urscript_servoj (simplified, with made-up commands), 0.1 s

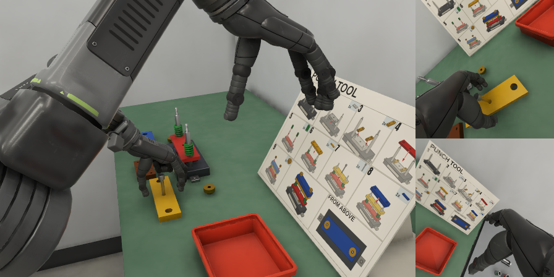R joints 130 31 -74 57 -101 97 -155, 614 -249 327, 0 0 -100, 100 0 0, 96, tips 15 -12 123, 21 106 124, 4 106 125, -13 107 122, -28 104 102. L joints 122 37 -105 120 68 -76 87, 490 98 34, 0 0 -100, -100 1 0, 67, tips 15 -6 124, 24 -88 126, 6 -88 126, -10 -41 66, -22 -39 60. Torso joints 183. Base. Camera 420 -660 483, 22 89 -40, 96 -27 -7
right: servoj([2.2668, 0.5365, -1.2958, 1.0015, -1.7701, 1.7004, -2.7019])
right: rq_move(0)
right: set_thumb([0.015, -0.012, 0.123])
right: set_index([0.021, 0.106, 0.124])
right: set_middle([0.004, 0.106, 0.125])
right: set_ring([-0.013, 0.107, 0.122])
right: set_little([-0.028, 0.104, 0.102])
left: servoj([2.1353, 0.6465, -1.8377, 2.1013, 1.1819, -1.3186, 1.5236])
left: rq_move(76)
left: set_thumb([0.015, -0.006, 0.124])
left: set_index([0.024, -0.088, 0.126])
left: set_middle([0.006, -0.088, 0.126])
left: set_ring([-0.010, -0.041, 0.066])
left: set_little([-0.022, -0.039, 0.060])
set_torso([0.183])
set_base([0.000, 0.000, 0.0000])

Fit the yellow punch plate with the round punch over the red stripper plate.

right: servoj([2.2702, 0.5358, -1.2952, 1.0003, -1.7699, 1.7025, -2.7025])
left: servoj([2.1195, 0.6429, -1.8717, 2.1159, 1.1378, -1.2971, 1.5584])
left: rq_move(75)
left: set_thumb([0.016, -0.005, 0.124])
left: set_ring([-0.010, -0.041, 0.065])
set_torso([0.182])
set_base([0.000, 0.000, 0.0003])
